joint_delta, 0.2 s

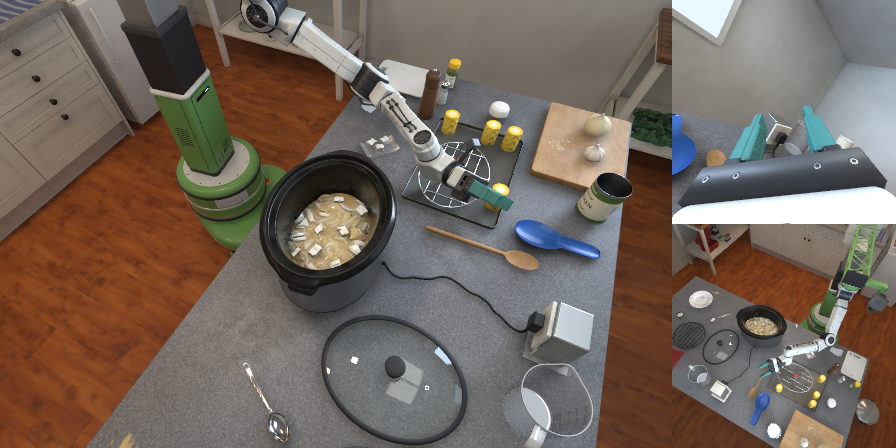R joints -4 59 65 68 62 -17 28, 1076 -376 189, 77 -58 25, -58 -49 66, 52. Torso joints 459. Base. Camera 916 -1010 886, -21 53 -82, 94 33 -3

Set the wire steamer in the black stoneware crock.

R483503524531368352637500 B500500500
